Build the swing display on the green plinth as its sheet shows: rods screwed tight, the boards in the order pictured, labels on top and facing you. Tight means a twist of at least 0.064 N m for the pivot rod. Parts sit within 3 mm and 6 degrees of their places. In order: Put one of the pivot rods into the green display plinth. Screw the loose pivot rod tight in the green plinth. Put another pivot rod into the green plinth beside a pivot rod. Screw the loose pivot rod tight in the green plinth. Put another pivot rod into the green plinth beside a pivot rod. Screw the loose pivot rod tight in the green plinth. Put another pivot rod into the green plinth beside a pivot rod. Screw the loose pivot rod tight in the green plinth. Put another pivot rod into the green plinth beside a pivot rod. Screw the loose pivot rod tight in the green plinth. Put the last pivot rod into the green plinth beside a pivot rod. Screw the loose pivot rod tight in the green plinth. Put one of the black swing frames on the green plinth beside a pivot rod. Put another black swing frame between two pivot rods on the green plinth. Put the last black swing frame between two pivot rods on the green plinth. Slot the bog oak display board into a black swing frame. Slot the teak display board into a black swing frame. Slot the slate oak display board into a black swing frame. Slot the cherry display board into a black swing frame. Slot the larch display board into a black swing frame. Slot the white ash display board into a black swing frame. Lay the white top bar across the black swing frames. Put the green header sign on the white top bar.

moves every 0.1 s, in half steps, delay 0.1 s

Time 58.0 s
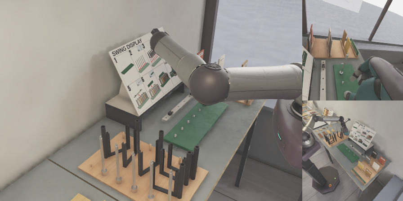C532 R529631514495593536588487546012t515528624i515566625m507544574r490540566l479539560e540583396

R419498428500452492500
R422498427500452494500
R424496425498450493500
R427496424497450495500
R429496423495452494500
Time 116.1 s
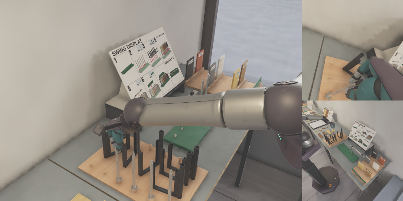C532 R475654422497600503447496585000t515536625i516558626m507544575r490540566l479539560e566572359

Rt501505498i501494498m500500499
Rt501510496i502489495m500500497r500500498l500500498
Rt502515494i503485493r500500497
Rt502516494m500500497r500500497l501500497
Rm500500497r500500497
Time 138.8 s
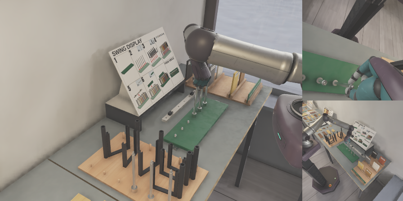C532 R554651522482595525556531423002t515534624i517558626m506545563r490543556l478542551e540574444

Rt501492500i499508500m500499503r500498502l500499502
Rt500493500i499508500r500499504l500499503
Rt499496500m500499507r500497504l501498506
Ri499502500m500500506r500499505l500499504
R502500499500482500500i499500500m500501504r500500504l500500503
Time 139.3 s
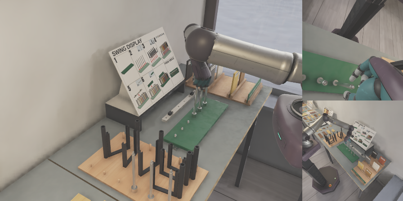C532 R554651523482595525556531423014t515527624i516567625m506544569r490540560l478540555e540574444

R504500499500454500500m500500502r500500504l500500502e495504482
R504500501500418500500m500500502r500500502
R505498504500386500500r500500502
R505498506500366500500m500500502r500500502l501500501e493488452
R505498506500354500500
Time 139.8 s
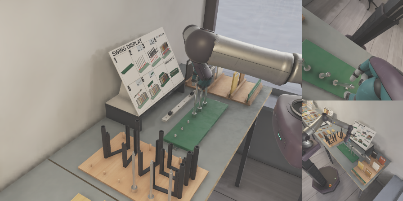C532 R554652523472595515584531456014t515526624i515567625m507544573r490541565l478540558e539573438

R504500507501352498500e500472452
R500498506501350498500l500499501
R500498506501350498500e514442475
R498498506500350500500
R496498505502352501500e536410511
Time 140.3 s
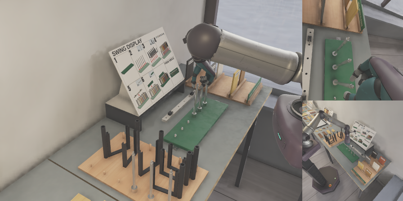C532 R554652523474595483580531551014t515526624i515567625m507544574r490540566l479539560e540563432

R496498505502354501500
R495498503502356501500
R496498501502358501500e580390574
R494498500502358501500
R494496498502356501500
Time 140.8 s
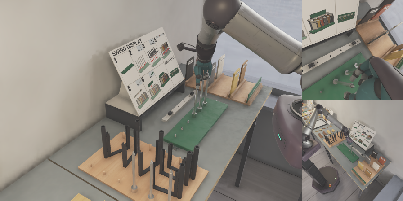C532 R554652523501595468497532595014t515526624i515567625m507544574r490540566l478539560e554542443

R494496498502352501500e597432594
R495494496501350502500
R495496494501350502500
R496496493499350502500e557490569
R498498491499350502500
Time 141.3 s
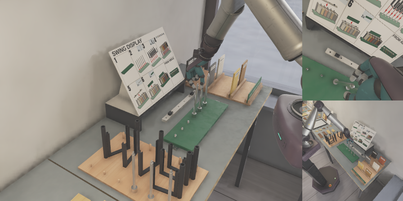C532 R554652523528595485417532546014t515526624i515567625m507544574r490540566l478539560e571532460

R500498492499350502500
R502498492499350502500e520518546
R507498492499350502500e510520536
R507500492498350499500t500503500i500498500
R509500492498350499500t501508498i501493498m500500499r500500498l500500499
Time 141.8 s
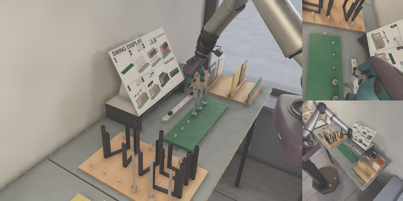C532 R554652523526595517420531450014t515527624i515567625m507544574r490540566l478539560e576534469

R508500494498360499500t500505500i500495500m500500501r500500499l501500500
R509498497500378500500t500503500r500500501e495512509
R507498498500408500500t499501501i499499501r500500501
R505498497500444500500t499503500i500496500
R501500498500488500500t500504500i501495500
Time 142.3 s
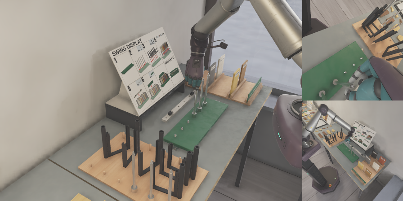C532 R554652523504595531488531406005t515533624i515561626m507544574r490540566l479539560e575537471

R501500498500532500500t500504500i501494500
R498500499500574500500t500502500i500500499
R498498501500608500500t501505499i501494498m500500499r500500499e500494494
R496498505500632500500t502511496i502488496m500500497r500500497l500500498
R494498505500644500500t502515494i502484494l500500497
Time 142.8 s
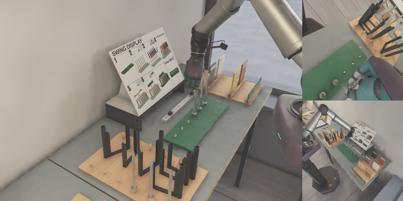C532 R554652523515595527455531416000t514536624i516558625m507544574r490540566l479539560e576536471

R496498505500648500500i502485494m500500497r500500497
R500498508502650501500m500500497r500500497l501500497e491482466
R502498509502650501500m500500497r500500497e482482457
R504498507502650501500t503515495m500500497r500500497l501501498e473486450
R504498507502648501500m500500497r500500497l500500498
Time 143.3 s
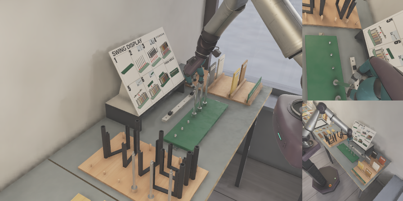C532 R554652523532595500405532497000t514536624i516557625m507544569r490540561l479539555e573532464

R507498506502648501500
R509498505502648501500m500500497r500501498l500500498e435516424
R510498503502646501500e419534413
R510498501501644498500m500500497r499501498l500501499e405558405
R510498501501642498500e400580401
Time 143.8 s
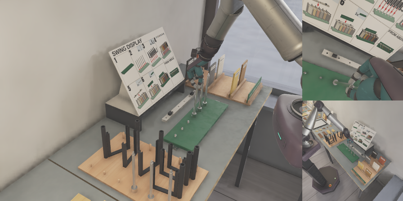C532 R554652523516595473450531581000t515536624i516557625m507544565r490541558l479540552e561536450

R511500499501642498500e399600403
R511498497501642498500m500501499r500502499l500501499e407614412
R509498497501644498500e420618426
R510498495501646498500e436616448
R508500494501648498500e453606469
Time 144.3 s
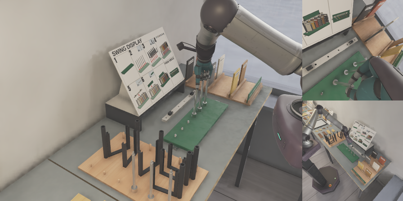C532 R554652523486595472542531585000t515536624i516557625m507545563r490543556l478541551e543557433

R509500492500650500500e467592492
R507500492500650500500e478576510
R505498491500650500500e488558528
R503498490500650500500e495544544
R500498492500650500500e501530552
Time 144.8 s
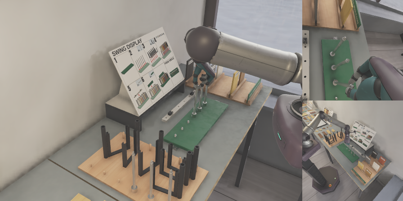C532 R554652523469595499595531506000t515536624i516557625m507545563r490543556l478541551e538572434

R500498492499646502500e505520554
R498498493499628502500e507512552
R497498495498604501500
R499498498498566501500
hold
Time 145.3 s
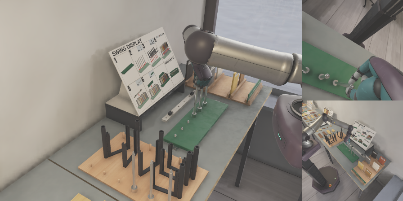C532 R554652523480595524563531428000t514536624i516557625m507545563r490543556l478541551e539575443

hold
R502498499
hold
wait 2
Rt504515495i502487496l500501500
R502498501
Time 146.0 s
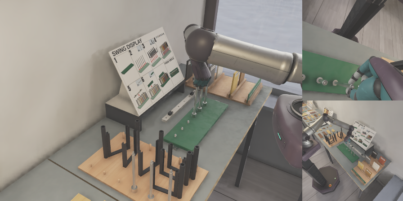C532 R554652523482595525556531423000t514536624i516557625m507545563r490543556l478541551e540575444

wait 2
Rt503511497i501491497
Rt501503499i501497499
Rt500499500i500501500
Rt500497500i499503500
Rt500495500i499506500m500500501
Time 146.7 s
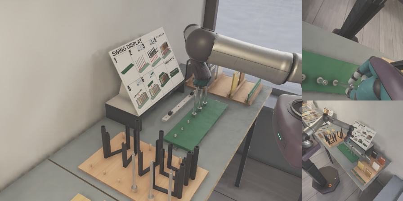C532 R554652523482595525556531423003t514534624i516559626m507545563r490543556l478542551e540575444

Rt501491500i499509500m500501503r500500503l500500503
Rt501494500m500498506r500499504l501498505
Ri500503500m499498508r500498507l501498506
Rr500499504l500499503
Rm500501503r500500503l500500502
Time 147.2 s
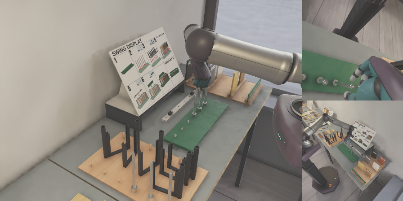C532 R554652523482595525556531423014t515527624i515567626m506543571r490541563l478540557e540575444

R502498499500494500500m500500502r500500502l500500502
R504500501500470500500m500500502r500500502
R506500502500438500500e494502477
R505500504500402500500m500500502r500499501l501499501
R505498504502376501500m500500501r500499501e492494452
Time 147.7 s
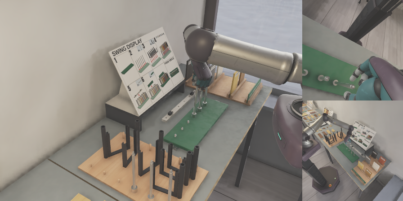C532 R554652523476595519575531441014t515527624i515567626m506543574r490541565l478540559e539575442

R505498506500362500500
R505498506501356498500e496478449
R502498507501354498500
R500498506500352500500e508452465
R498498506500352500500
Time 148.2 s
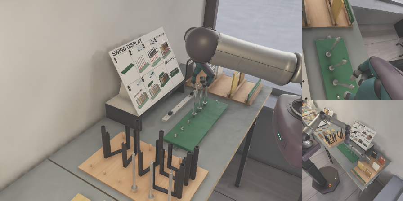C532 R554652523471595489590531531014t515527624i515567626m506543574r490540566l479539560e539568433

R498498506502352501500
R496498505502352501500e540404518
R497498503502354501500
R495498503502356501500
R496498501502358501500e585390578
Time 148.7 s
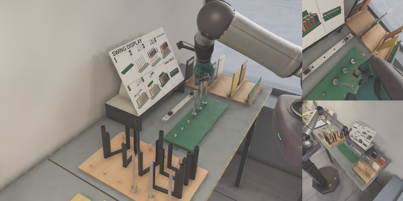C532 R554652523494595468518532593014t515527624i515567626m506543574r490540566l479539560e548549438

R494498500502356501500
R494498498502354501500e596420591
R495496496502352501500
R495494496501352502500e580462582
R495496494501352502500
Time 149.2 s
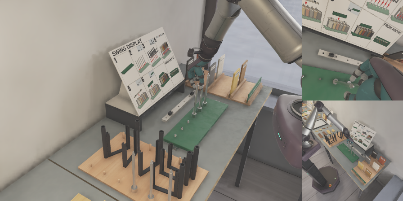C532 R554652523524595479430532564014t515527624i515567626m506543574r490540566l479539560e566533456

R498496493501352502500
R500498492499352502500e537504557
R503498490499352502500t500501500i500498500e525512549
R505498491498352501500t501505499i501494498e515518542
R505500491498356499500t500504500i500494500e510520536
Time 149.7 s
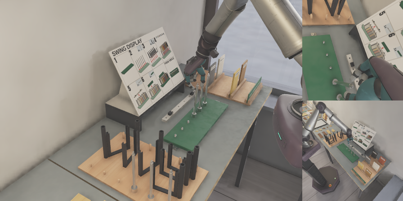C532 R554652523530595510410532471011t515528624i516565625m506543574r490540566l479539560e574534467

R506498493498372499500t500504500e505518526
R506500495500394500500i500497501e501516519
R505500497500432500500t500503500i501494500
R503500497500470500500t500503501i501494500
R502498499500516500500t500504500i500499499
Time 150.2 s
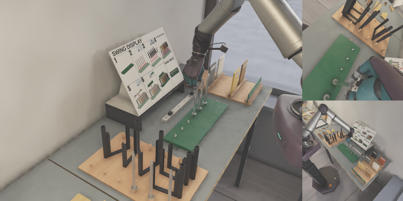C532 R554652523517595526448532421003t515533624i516559627m506543574r490540566l479539560e575536470

R502498501500556500500t500504500
R501498504500596500500t500505500i500500499
R498498506500622500500t500505500e494486477
R498498506499638502500t501503499i501495499
R500500506501644502500t501508496i501488496m500500497r500500498l500500498e480486461
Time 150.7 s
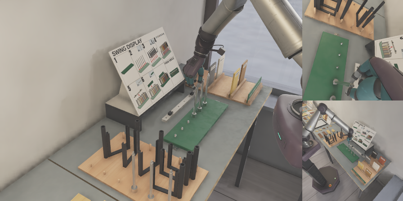C532 R554652523530595511412532466000t515537625i516560626m506543574r490540566l479539560e575534468

R502500507502646501500t502514494i502483494r500500497
R505498506502648501500m500500497r500500497l501500497
R505498506500648500500m500500497r500500497
R507498504500648500500t504515495m500500497r500500497l501501497e440514428
R508498502500646500500i502487495m500500497r500500497e421532416
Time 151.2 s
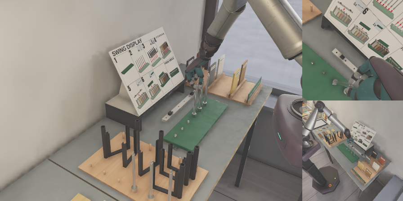C532 R554652524524595480426531559000t514537624i516557625m506544569r490540561l479539556e568533457

R508498500502646499500m500500497r500500497l500500498e406554403
R508498500502644499500m500500497r500501497l500500498e401576399
R508498500502644499500e400596401
R509498498501644498500m500500497l500501498e406614409
R509498498501644498500r499501499e418620423
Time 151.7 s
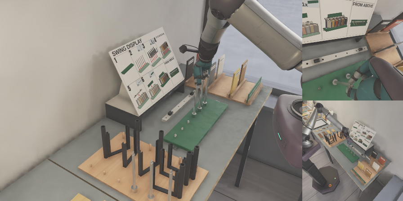C532 R555652523496595469512531594000t514537624i516557625m507544565r490541557l479540552e549547439

R507500496501646498500e435620445
R507500496501648498500t505515494m500501498r500501499l500501499
R506500493501648498500e467594492
R506498493498648499500e478578512
R504498493498648499500e487562530
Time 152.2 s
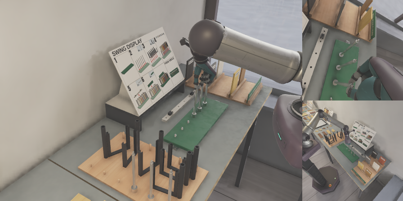C532 R554652523472595489587531538000t513537624i516557625m507545562r490542556l478541551e539568431

R504498495498648499500e495544544
R502498494498648499500
R502498494498646499500e506520558
R501498496498632501500
R501498498498610501500e508510544
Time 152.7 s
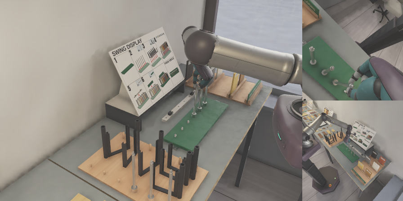C532 R554652523476595519578531445000t512537623i516557625m507545562r490542556l478541551e539575440

R502498499498574501500t508515495r499501499
hold
hold
Rt511515495i502488496
R504498501
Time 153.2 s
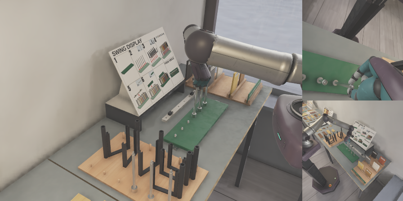C532 R554652523483595525556531423000t511537623i516557625m507545562r490543556l478542551e539576444

hold
Rt506509498i501493498
Rt500501500i500499500
Rt500498500i500502500
Rt501496500i499504500
Rt502490500i499509500m500500502r500499502l500499501
Rt504485500i499513500m500499505r500498504l500499504
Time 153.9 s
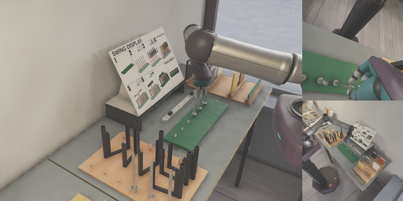C532 R554652523482595525556531423007t511532624i516562625m507545563r490543556l478541551e540575444

Rt503489500i499509500m500499508r500499503l500499503
Rr500499506l501499505
Rt501499500i500501500m499500506
Rm500499503r500500504l500501503
R502500499501496498500m500500502r500500502l500500502
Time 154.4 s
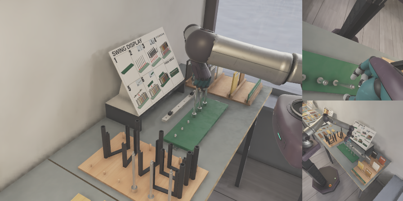C532 R554652523482595525556531423021t514521624i515572625m506543572r490541564l478540557e540575444

R502500499501486496500m500500502r500500502
R502500501501470490500l501499502
R500500500503448484500
R500502500505428476500e484532447
R501502498510414472500
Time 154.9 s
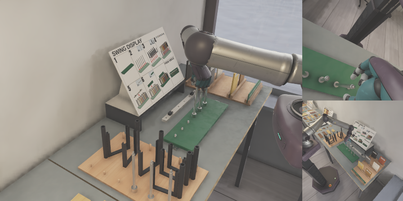C532 R554652523484596522575526440021t514521624i515572625m506543574r490541566l479539560e538577440

R503504497515406471500
R503504497519402472500
R503504497523400473500e493534385
R503504497526398476500
R503506497529398481500
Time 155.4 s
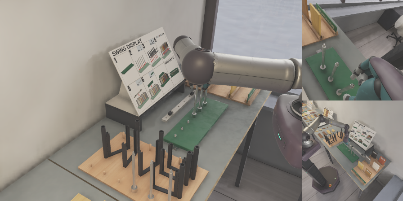C532 R554654523487596524599513505021t514521624i515572625m506543574r490541566l479539560e536584419

R505508497531400486500e512500395
R507522498529412492500e513492422
R507548498525438495500e508502459
R507578498515464498500e501524490
R504604499e495546509
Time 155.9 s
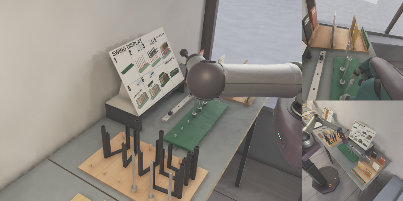C532 R555660522478592531582500558021t514521624i515572625m506543574r490541566l479539560e537584406

R504612499e493562517
R504606501
R504588499
R502566501
R502544499
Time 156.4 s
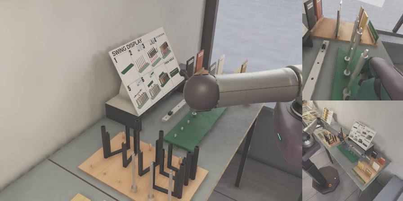C532 R555680522477592531580500560021t514521624i515572625m506543574r490541566l479539560e536595409

R502524501
hold
hold
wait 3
R500506500
R500514500
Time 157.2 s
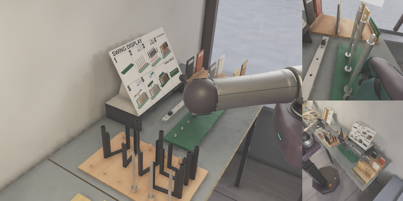C532 R555683523477592531580500560021t514521624i515572625m506543574r490541566l479539560e536597409

R501522498
R501526498
R502524499
R502522501
hold
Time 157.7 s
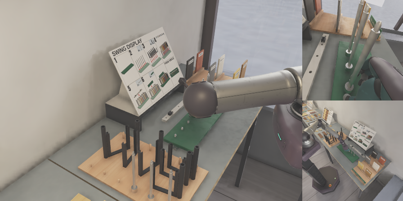C532 R554688522477592531580500560021t514521624i515572625m506543574r490541566l479539560e537601410

hold
hold
Rt501504501i500495500
hold
Rt500504500i500495500
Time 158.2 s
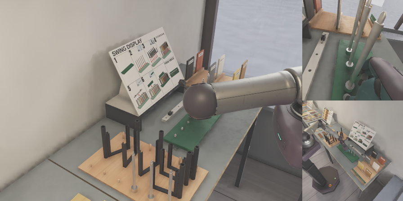C532 R554689522477592531580500560018t515523624i515570625m506543574r490541566l479539560e537601410

Rt500505500i500495500
Rt500505500i500495500
R502500501t500505500i500495500
Rt500505500i500494500
Rt500501499i500498499
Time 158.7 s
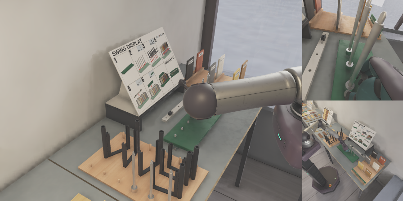C532 R554689522477592531580500560009t515530625i515563626m506543574r490541566l479539560e537601410

Rt501508497i502491497m500500499r500500499l500500499
Rt502516495i503483494m500500497r500500497l500500497
Rt502521493i503479492l501500497
Rm500500497r500500497
Rm500500497r500500497l501501498
Rt503520493m500500497l501500498
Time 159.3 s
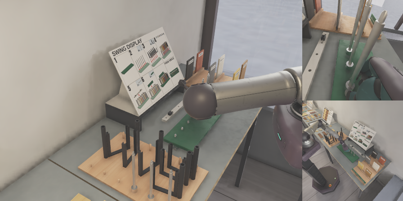C532 R554689522477592531580500560006t515531624i515561625m506544571r490541562l479539557e537602410

Rm500500497r500500497l500500498
Rm500500497l500500498
Rm500500497r500501497l500500498
hold
Rm500500497r500501498l500501498
R502498501500502500500
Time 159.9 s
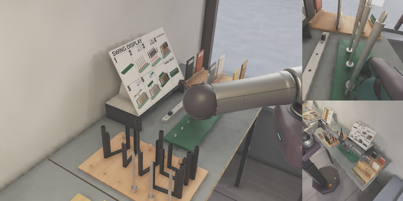C532 R554689522477592531580500560006t515532624i515561625m507544566r490541558l479540553e537602410

R502498501500506500500
R500498500500514500500m500501499r500501499l500501499
R501498498500524500500
R501498498500534500500
R499498498500542500500
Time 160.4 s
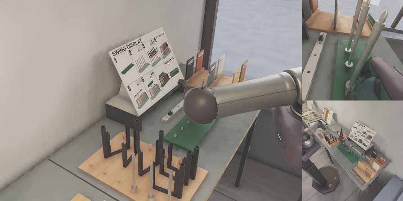C532 R554689522480592533585500553006t514532624i515561625m507545563r490542556l478541551e538607408

R498498499500546500500
R498498499500548500500e506534516
R500498500500548500500
R500498500500548500500t507520493r500501500
R500498500500546500500
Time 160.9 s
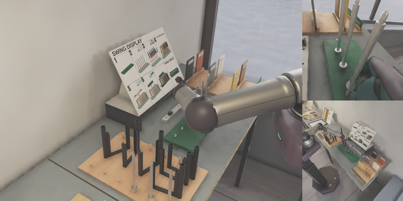C532 R554689522491592538597500523006t512532624i515562625m507545563r490542556l478541551e539614412

R498498499500546500500
R499498502500546500500
R499498504500548500500
R499498504500546500500e499504558
R499498504500544500500t510519494
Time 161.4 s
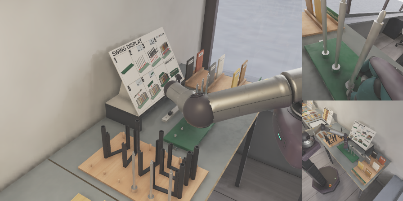C532 R554689522504592539600499490005t511533623i515561625m507545563r490543556l478541551e538614421

R501498504500536500500
R501498504499528502500
R503498505499518502500t512519494
hold
hold
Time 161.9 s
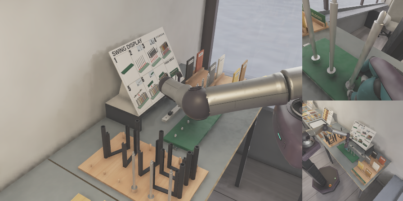C532 R554689522512592537595500469005t510533623i515561625m507545563r490543556l478541551e538614428

Rt514519494
hold
hold
R502500501
Rt515520494
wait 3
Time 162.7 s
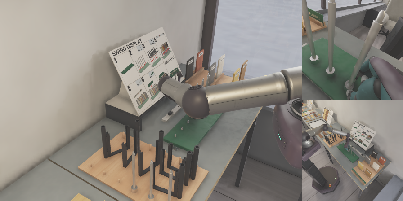C532 R553689522512592537595500469005t511533624i515561625m507545563r490543556l478541551e538614428

Rt510514496i502486496
Rt503504499i500496499
Rt500499500i500501500
Rt500496500i500503500
Rt501494500i500505499m500500501
Rt504490500i500510499m500501504r500500503l500499501
Ri500507500m500500505r500497506l501498505
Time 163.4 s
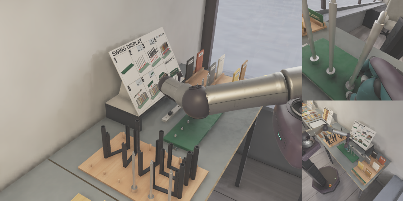C532 R554689522513592537595500468016t512526624i515568625m507545565r490543557l478541551e538614428

Rt503496501m500500506r500499504
Rm500499505r500498504
Rm499499505r500498503l500500502
Rr500498503
Rm500500502r500500502l500500502
